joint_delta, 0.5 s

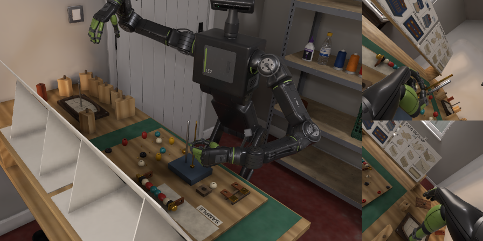R joints 122 71 -75 103 -89 101 -148, 417 -364 402, 0 0 -100, 100 0 0, 96, tips 15 -12 123, 21 106 124, 4 106 125, -13 107 122, -28 104 102. L joints 21 48 -27 93 137 -40 7, 500 157 145, -12 -99 0, -99 12 4, 0, tips 18 -36 106, 21 -51 108, 7 -44 64, -10 -42 57, -22 -41 52. Torso joints 426. Base. Camera 1345 712 817, -70 -51 -50, -61 79 5

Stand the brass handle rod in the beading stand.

R501499500498500501500500 L502500489491515501480501t500504500i499496500m500501500r500500500l500500500 T499 B500500500
